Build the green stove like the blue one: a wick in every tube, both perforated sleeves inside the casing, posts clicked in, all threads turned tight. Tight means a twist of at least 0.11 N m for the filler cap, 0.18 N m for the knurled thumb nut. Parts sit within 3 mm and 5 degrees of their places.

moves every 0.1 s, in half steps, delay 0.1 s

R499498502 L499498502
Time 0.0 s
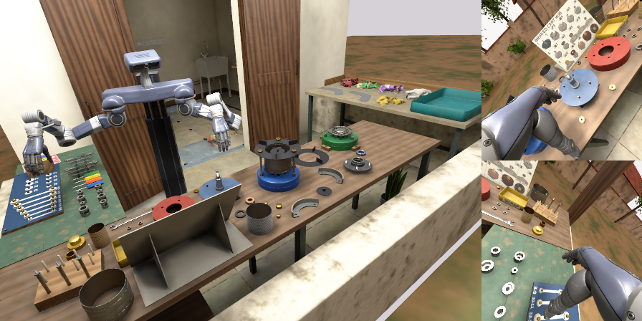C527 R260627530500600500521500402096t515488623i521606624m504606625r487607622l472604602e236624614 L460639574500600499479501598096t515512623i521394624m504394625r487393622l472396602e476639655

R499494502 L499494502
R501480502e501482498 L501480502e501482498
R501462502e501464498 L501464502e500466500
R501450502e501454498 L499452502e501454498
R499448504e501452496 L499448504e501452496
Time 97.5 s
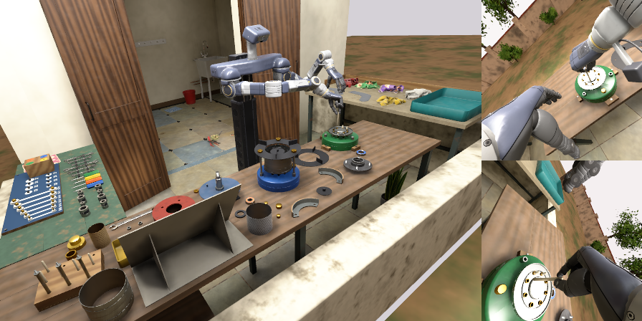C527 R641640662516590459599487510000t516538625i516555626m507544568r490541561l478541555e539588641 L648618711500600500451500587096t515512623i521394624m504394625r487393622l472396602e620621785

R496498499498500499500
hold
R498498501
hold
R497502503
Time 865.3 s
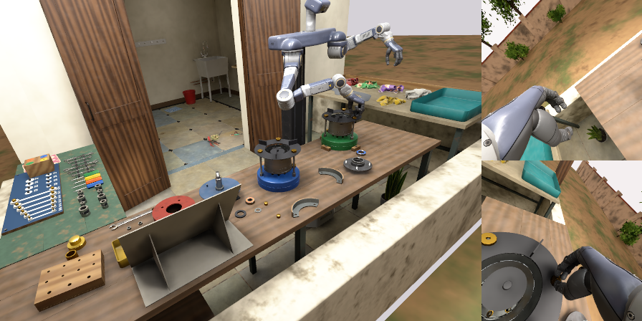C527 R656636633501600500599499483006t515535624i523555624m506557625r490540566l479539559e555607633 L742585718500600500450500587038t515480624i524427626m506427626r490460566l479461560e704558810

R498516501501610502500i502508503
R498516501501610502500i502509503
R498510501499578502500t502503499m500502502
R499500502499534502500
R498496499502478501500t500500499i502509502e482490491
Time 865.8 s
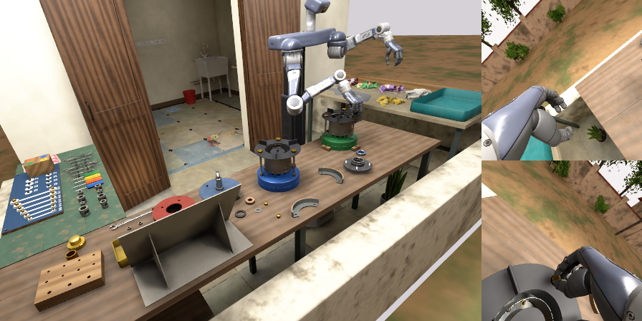C527 R656636634500600499554499416006t516538624i524560627m506558626r490540566l479539559e571616638 L743585718500600500450500587038t515480624i524427626m506427626r490460566l479461560e704558810

R496494501502426501500t499499500i499497499m501501501
R494494500502398501500t499498501i499494498
R494496500500392500500m501500500e432452476
R496496499501392498500m500499499
R498498499501394498500
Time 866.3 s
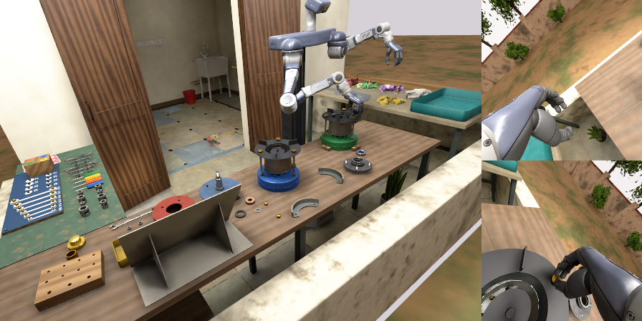C527 R655635634498600500597501475007t515537625i524558626m507559627r490540566l479539559e556606632 L742585718500600500450500587038t515480624i524427626m506427626r490460566l479461560e704558810

R501498498501396496500m499499499
R501496498502398499500
R498496499502396499500
R498498501501392498500
R499498502501392498500
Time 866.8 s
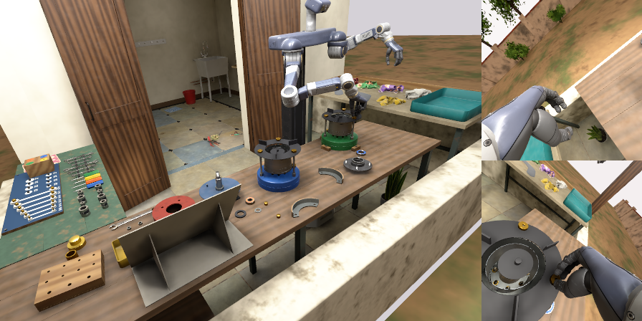C527 R655635633499600500575501566006t515537625i524558626m506557625r490540566l479539559e566596623 L743585718500600500450500587038t515480624i524427626m506427626r490460566l479461560e704558810

R499498502501392498500e598456474
R499500502500392500500
R500504500500392500500
R498504499500416500500
R498502501500458500500
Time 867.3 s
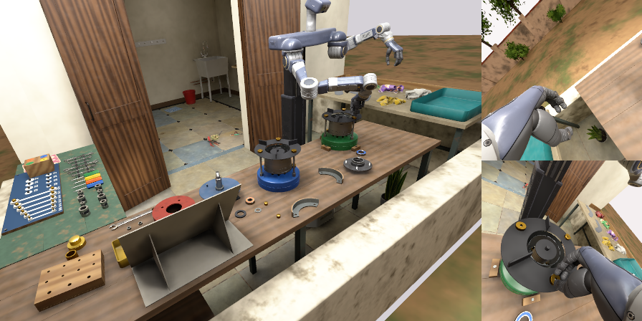C527 R656635634500600500486500599006t515537625i524558626m506557625r490540566l479539559e591586620 L743585718500600500450500587038t515480624i524427626m506427626r490460566l479461560e704558810

R496500501
hold
hold
hold
R498510501e500500500
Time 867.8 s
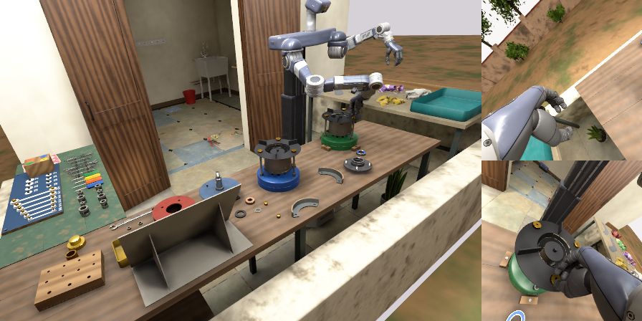C527 R656636633500600500475500597006t515537625i524558626m506557625r490540566l479539559e592586620 L742585718500600500450500587038t515480624i524427626m506427626r490460566l479461560e704558810

R498518501500508500500e492504500
R496516499498546499500e459520497
R496516499498586499500i499500500e421540502
R497516497500606500500e400548509
R497516497500610500500t500501499m501502502e396548518
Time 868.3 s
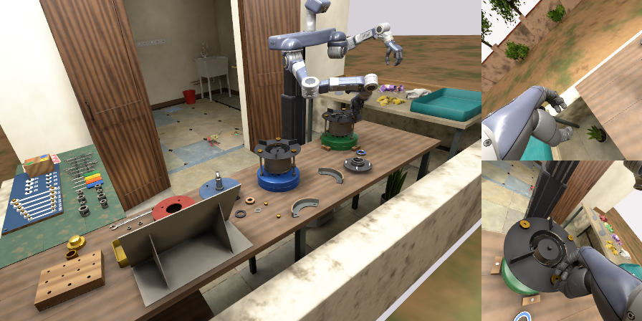C527 R656636634500600499517501599005t515536625i524556625m506556624r490540566l479539559e578591620 L743585719500600499450500587038t515480624i524427626m506427626r490460566l479461560e704558810

R496516499500610500500e400548527
R496516499500610500500m501503502e408544535
R494516498500608500500i500502501e421540539
R494516500502606501500m500503503e438536537
R494516500502604501500t503503500i501503501m500503503e461538537
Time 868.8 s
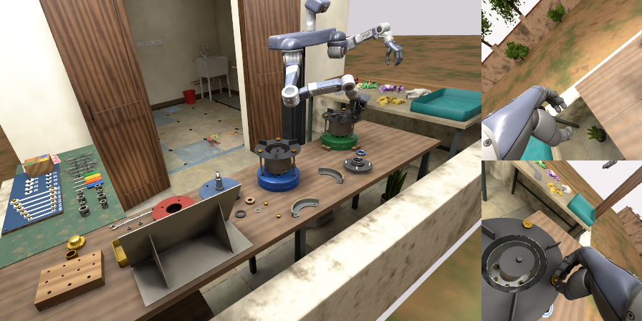C527 R656636634500600499592500539006t512535624i523555625m507557624r490540566l479539559e556601628 L743585718500600500450500587038t515480624i524427626m506427626r490460566l479461560e704558810

R494516500501602502500e484544537
R494516498501604502500t505504500
R495516497501608502500t505504499i500499499m500502503
R495516497501610502500t506504499
R492516498501610502500t506505499m499501504
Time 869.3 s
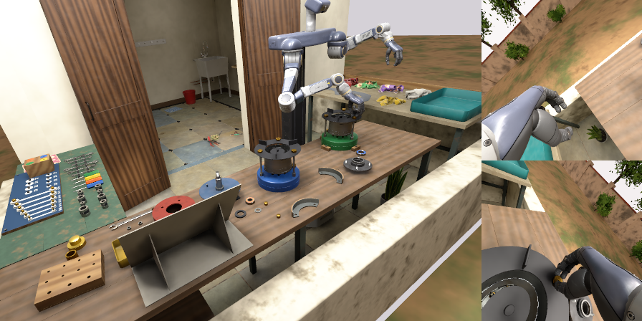C527 R656636634501600500585499447008t513534625i524557625m507558625r490540566l479539559e562613637 L743585719500600500450500587038t515480624i524427626m506427626r490460566l479461560e704558810

R492508498501580502500t505505498
R490500497501538502500t502504499
R488498497t499501500m499498501e512496495
R490498499t497498501m500499500
Rm500498499
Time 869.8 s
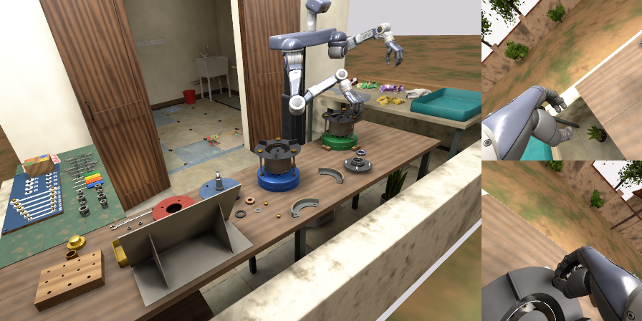C527 R656636633500600500552500415005t517539624i524557625m506559629r490540566l479539559e571616638 L743585718500600500450500587038t515480624i524427626m506427626r490460566l479461560e704558810

R499498504m500500499
Rm500499498
Rm500498497
R498500501500486500500t500494500i500505500m500501496
R496498501500446500500t500486500i500514500m501511496
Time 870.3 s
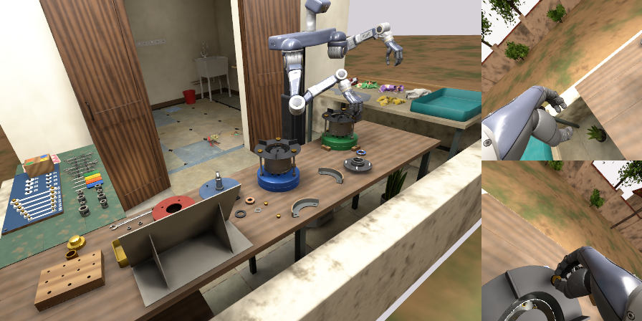C527 R656636634500600500553500415007t515537624i524557625m506560627r490540566l479539559e571616638 L743585718500600500450500587038t515480624i524427626m506427626r490460566l479461560e704558810

R496498499500408500500m500512499e421472485
R494498498500392500500m500508501
R494498498502390501500
R496498499502394499500
R499498498501398496500
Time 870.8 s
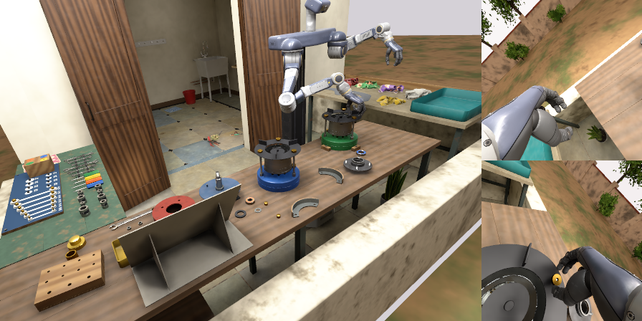C527 R655635634498600500599502486033t515524624i524571625m506571625r490540566l479539559e555605631 L742585718500600500450500587038t515480624i524427626m506427626r490460566l479461560e704558810

R501498498501398498500
R500498500502396499500
R499496502502392499500
R498498501501390498500
R498498501501390498500e595456471
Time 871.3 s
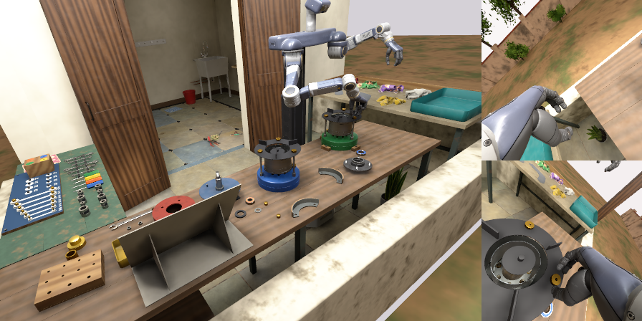C527 R656635633499600500567501574033t515523624i524571625m506571625r490540566l479539559e569595622 L743585718500600500450500587038t515480624i524427626m506427626r490460566l479461560e704558810

R499500502501394498500
R499504502500430500500
R498512501500474500500
R494518500
R494520500
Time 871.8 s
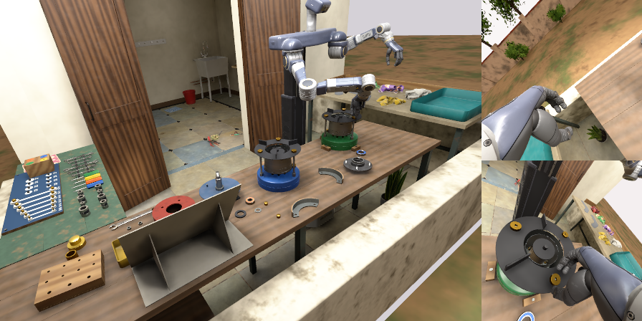C527 R656637634500600500511500599033t515523624i524571625m506571625r490540566l479539559e582591620 L743585718500600500450500587038t515480624i524427626m506427626r490460566l479461560e704558810

R496514499
hold
hold
Rt499499500
hold
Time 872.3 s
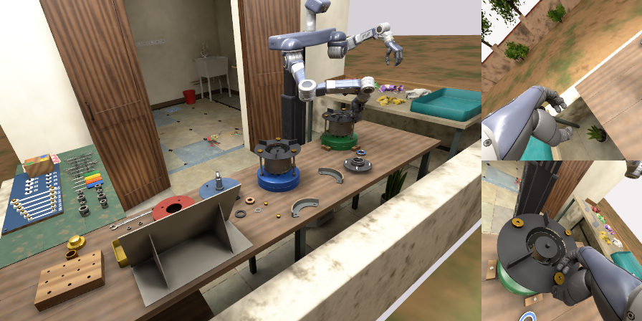C527 R656639633500600500512500599033t516523624i524571625m506571625r490540566l479539559e582591621 L743585718500600500450500587038t515480624i524427626m506427626r490460566l479461560e704558810

hold
Rt499504500i500497500m500496500
hold
Rt499504500i500497500m500496500
Rt499504500i500497500m500496500
Rt499504500i500497500m500496500
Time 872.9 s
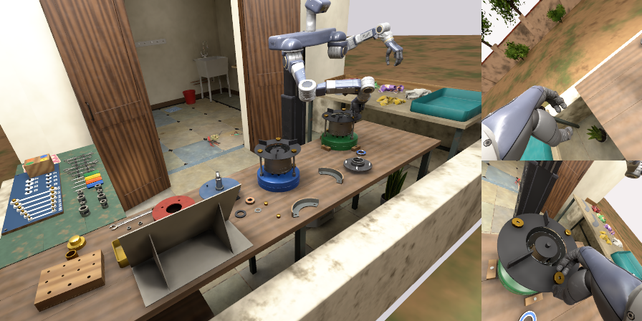C527 R656639633500600500512500599026t516526624i524567625m506566625r490540566l479539559e582591621 L743585718500600500450500587038t515480624i524427626m506427626r490460566l479461560e704558810

Rt499505500i500497500m500496500
Rt500505500i500497501m500496501
Rt500506499i500499500m500495500
Rt500506500i500501500m500501500
Rt500507498i499496499m500497498
Rt501518494i498490497m500491496r500501498l500501498
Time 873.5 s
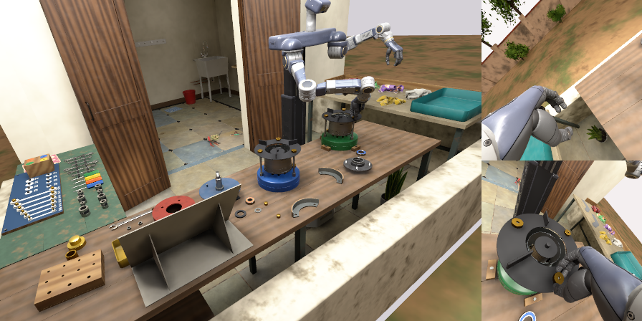C527 R656639633500600500512500599018t515530625i524565625m506562625r490540566l479539559e582591621 L743585718500600500450500587038t515480624i524427626m506427626r490460566l479461560e704558810

Rt503528489i498485496m499485494r500500497l501500497
Rt503530487i498484495m499485493r500500497l501501497
Rr500500497l501501498
Rt503530487r500500497l500500498
Ri497484494r500500497l500500498
Rr500500497l500500498
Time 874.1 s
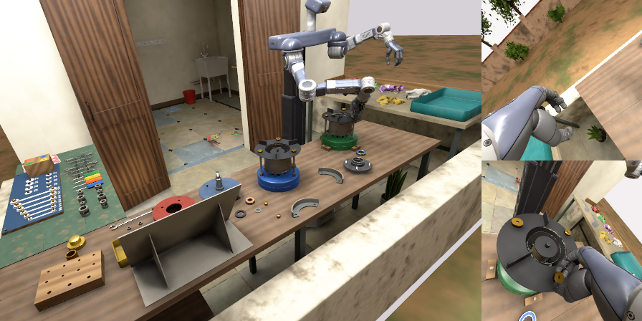C527 R656639633500600500512500599015t515532624i524563625m506560625r490540560l479540555e582591621 L743585718500600500450500587038t515480624i524427626m506427626r490460566l479461560e704558810

R497502503500520500500
R498502501500564500500r500501497l500501498e438522506
R496502501500576500500
R495500503501546498500
R499500502t510529488i498486495m499484493r499501499l500501499
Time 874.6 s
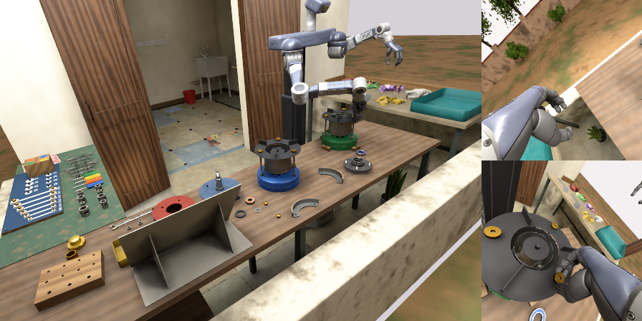C527 R655639633500600500549500587014t508532623i523561625m506562625r491541557l479541552e571595622 L742585718500600500450500587038t515480624i524427626m506427626r490460566l479461560e704558810

R500500500500504500500
Rt513530488r499501499
hold
R497500503500516500500t512530488m501487494r500501499
R495502503500548500500
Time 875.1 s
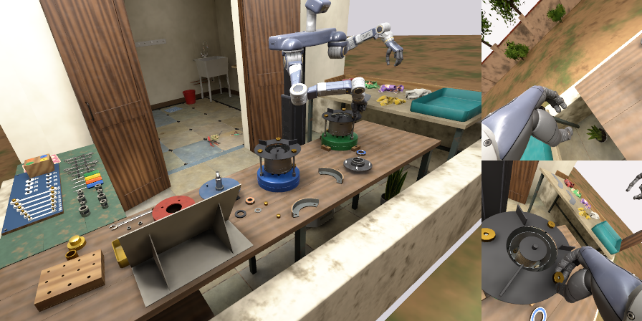C527 R656639633500600500554500584012t511532624i525562625m505558624r490542556l478542551e570596623 L743585718500600500450500587038t515480624i524427626m506427626r490460566l479461560e704558810

R495502505500574500500t512530487i496485494m500490495e438524523
R495502505500584500500
R495500503500570500500t516530487m499488494
R497500503501538498500
Rt519528488i497484494
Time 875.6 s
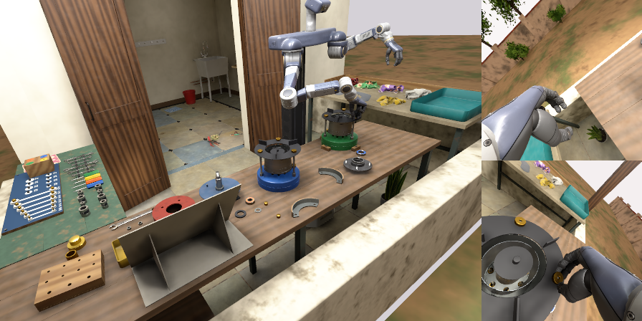C527 R656639632501600500591499541008t507536622i524562625m506556624r490543556l478542551e558602628 L743585718500600500450500587038t515480624i524427626m506427626r490460566l479461560e704558810

hold
Rt518526488i497482493m500498499
R493500512499518502500t518526488m500500501
R493502512501556502500
R494502513501574502500t509527489i496483495m500493497e478520521
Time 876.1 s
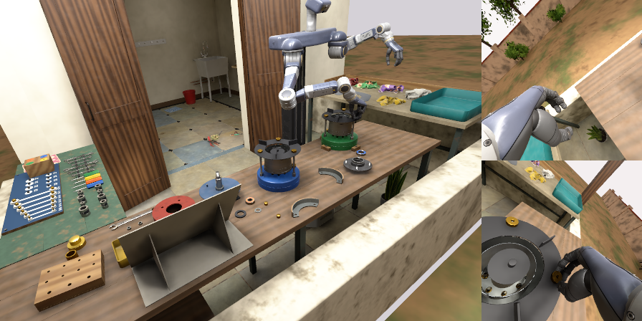C527 R656639632500600500597500523004t508538622i525562625m506552622r490543556l478542551e555603630 L743585718500600500450500587038t515480624i524427626m506427626r490460566l479461560e703558810

R494502513500548500500e489512511
hold
R494502515501502502500t513518492i497482494m499490495
hold
Rt512513495i498484494
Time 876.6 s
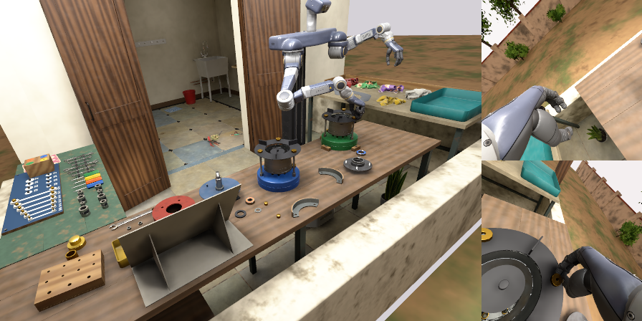C527 R657639632501600500600499501000t506552617i523558625m509555625r490543556l478542551e554605631 L743585718500600500450500587038t515480624i524427626m506427626r490460566l479461560e704558810

Rm496486493
Rt511506498i499489496m496490495r500500501l500500501
Rt510489504i500502499m499502498r500498506l500500503
Rt508474506i501512500m501512499r500498505l501497507
Rt509470508i501514501m500513500r500499507l501498504
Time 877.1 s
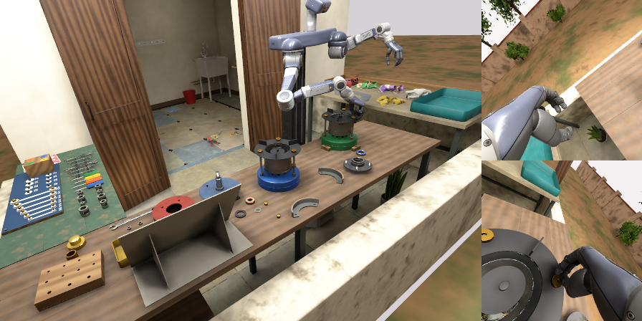C527 R657639632501600499600499501000t505550617i523560624m507562625r490541560l478541555e554605631 L743585718500600500450500587038t515480624i524427626m506427626r490460566l479461560e704558810

Rt512466508i500511501
Rt514465507r500500504l500500502
Rt517462507i500501500m500501500
Rt520460506
Rt523457505l500500501
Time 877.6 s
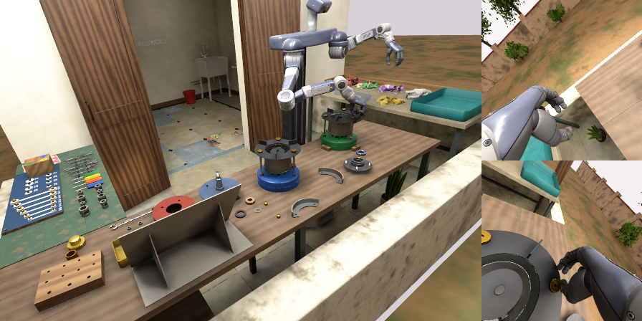C527 R658638632501600499600499502016t505540619i524571625m506571626r490541566l478539558e554604631 L743586718500600500450500587038t515480624i524427626m506427626r490460566l479461560e703558811

Rt526455504
Rt525454503l501500501
Rt522454502
R475512522503496505500t523454501
R475512522503490503500
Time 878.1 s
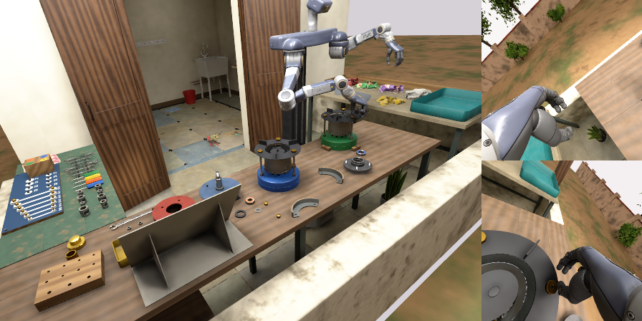C527 R659637631502600498600498503021t508535621i524571625m506571625r490541566l479539559e555604630 L744586718500600500450500587038t515480624i524427626m506427626r490460566l479461560e703558811

R476512520505486503500t523455501
R474514518505486505500t522455501
R474518518503490505500t520456501
Rt517456500
R476520514t520456500
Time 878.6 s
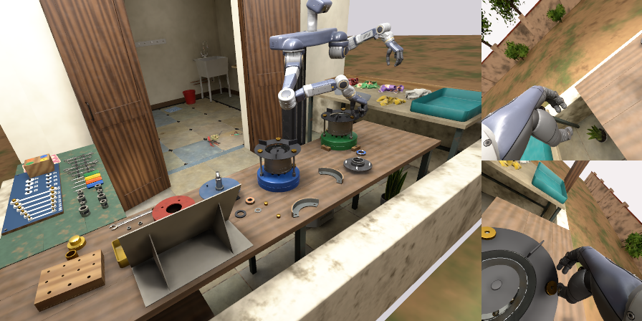C527 R659637632502600498599498514024t507532622i524571625m506571625r490541566l479539559e555603629 L743585718500600500450500587038t515480624i524427626m506427626r490460566l479461560e703558811

hold
hold
R474520512t522459500
Rt522460500
Rt523461500
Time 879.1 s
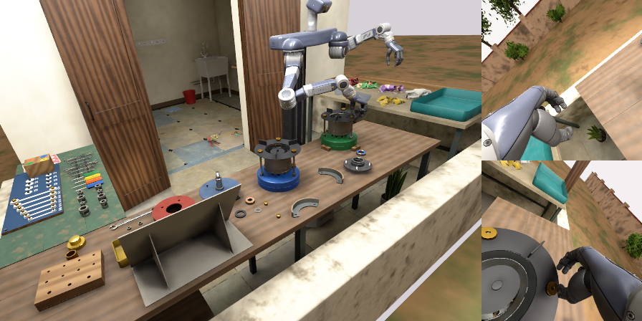C527 R659637632502600498599498514025t506531622i524571625m506571625r490541566l479539559e555602629 L743585718500600500450500587038t515480624i524427626m506427626r490460566l479461560e703558811

R459520514
R440520515t523462501
R442520518t522461501
R454522519
hold
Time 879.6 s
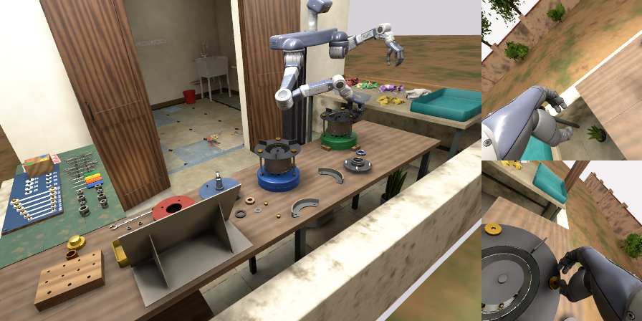C527 R654636632503600498599498513015t505541619i524571625m506571625r490541566l479539559e550603632 L744586718500600500450500587038t515480624i524427626m506427626r490460566l479461560e703558811

R469524516t525454504
Rt521461506i500498500m500498500
Rt512481507i500495500m500495500
Rt510486507i500494500m500495500
Rt511487507i500494500m500494500
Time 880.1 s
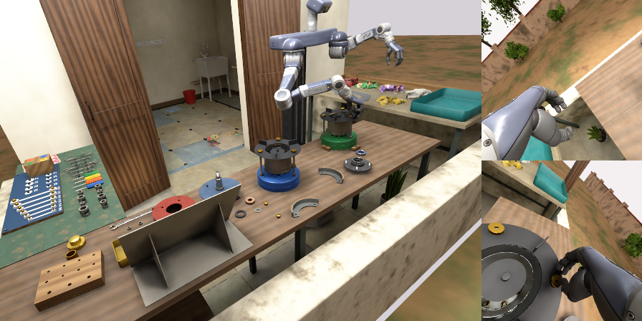C527 R651638633500600499599500514022t511533623i524567626m506571627r490541566l479539559e549604632 L743585718500600500450500587038t515480624i524427626m506427626r490460566l479461560e703558810

Rt504497501i499498500m500496499
Rt501509497i499496498m500489496r500500499l500500499
Rt502518494i498491497m500483494r500500497l500500497
Rt503527489i498486495m500478492
Rt502520491r500500497l501500497
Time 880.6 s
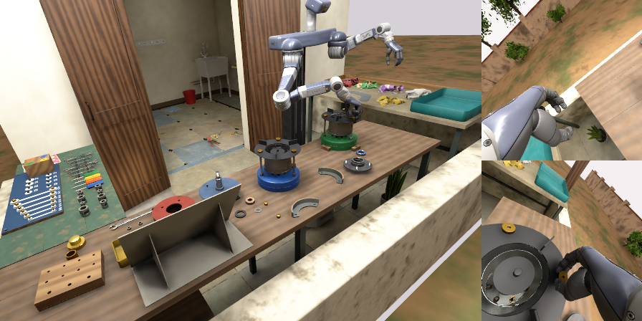C527 R651639634501600500599499513011t516540622i523561624m505571626r490540564l479539557e549604633 L743585718500600500450500587038t515480624i524427626m506427626r490460566l479461560e704558810

Rr500500497
Rm501480493l501501498
Rr500500497l500500498
Rl500500498
Rr500501497l500500498
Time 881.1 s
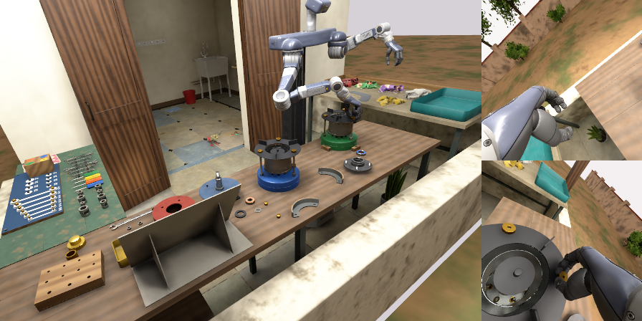C527 R651639634501600500599499513010t517541621i523560624m505571626r490540560l479540554e549605633 L743585718500600500450500587038t515480624i524427626m506427626r490460566l479461560e704558810

hold
hold
R491504502501542502500r500501498l500501499
R491504502501580502500
R492504500499566502500
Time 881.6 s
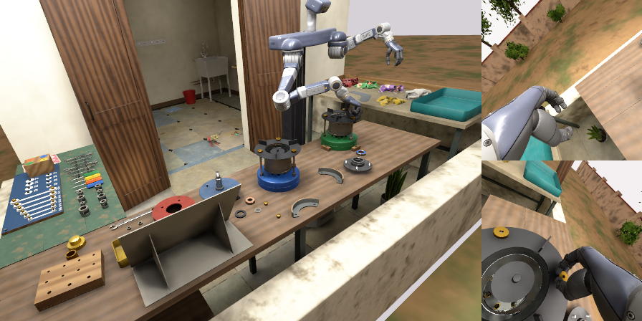C527 R651639635501600500599499485010t515541621i523558623m506572626r490542557l478541552e549608636 L743585718500600500450500587038t515480624i524427626m506427626r490460566l479461560e704558810

R491504495499530502500i499494498r499501499l500501499
Rt499513494m499474490
R488504493t497509496m499473489
Rr500501500
R489504495499516502500i500499500
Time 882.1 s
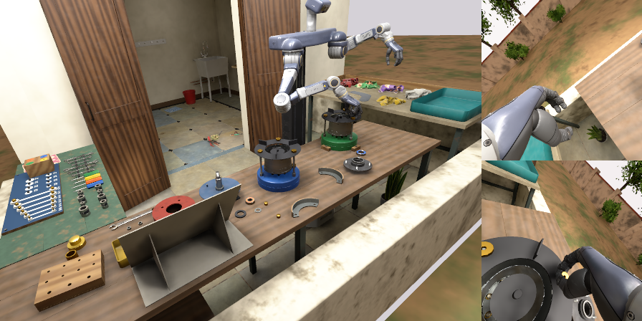C527 R652639634501600500596499473000t519548619i522553622m505572626r490543556l478542551e550610638 L743585718500600500450500587038t515480624i524427626m506427626r490460566l479461560e704558810

R488504499499546502500t497509496
R488504499501574502500t496509496
R488506499501586502500t497507497i499496498m500475490e558538522
R486506496499576504500t499508497m499475491e557526513
R483506495499544504500t501508496e533514507
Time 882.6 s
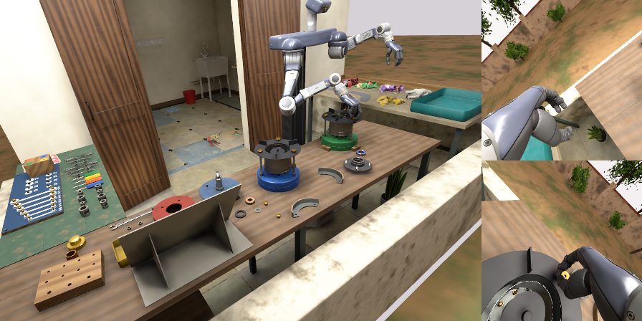C527 R653639635502600500567499426003t514546620i522554622m510574627r490543556l478542551e561618643 L743585719500600500450500587038t515480624i524427626m506427626r490460566l479461560e704558810

Rt504514493m496475491
hold
R479506494t503512494
R481506495501508504500i499494498
R481506495501518504500
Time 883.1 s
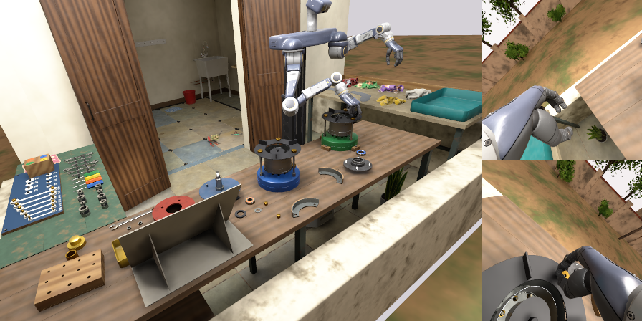C527 R653638635502600500563499422001t516549618i523556623m510574627r490543556l478542551e563619643 L743585718500600500450500587038t515480624i524427626m506427626r490460566l479461560e704558810

R481506495501526504500
R479508494501522504500
R479508494
hold
hold
